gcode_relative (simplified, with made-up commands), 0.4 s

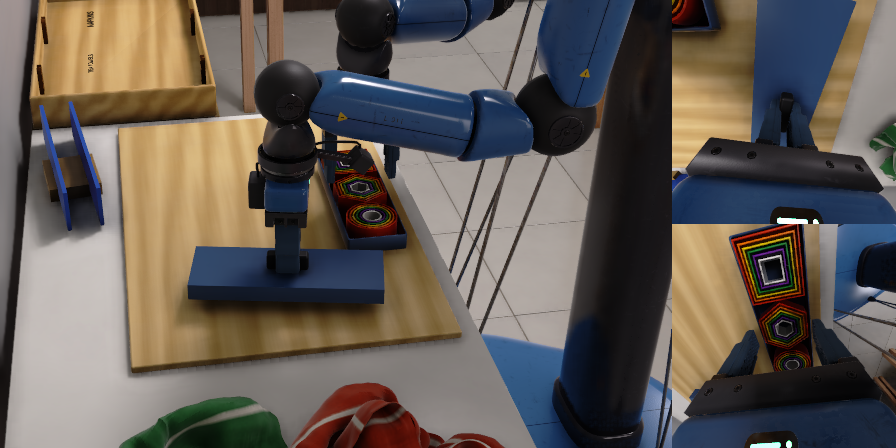R 310 -2 798, 0 0 -100, -100 0 0, 76. L 442 193 793, 0 0 -100, 20 98 0, 14. Base. Camera 611 1307 1550, -17 -83 -53, -98 19 2

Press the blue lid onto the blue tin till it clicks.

T1 G91 G1 X-0.1 Y-33.5 Z21.6
T2 G91 G1 X-1.8 Y-8.9 Z25.3 A0.0 B-0.2 C-7.7 S7.6
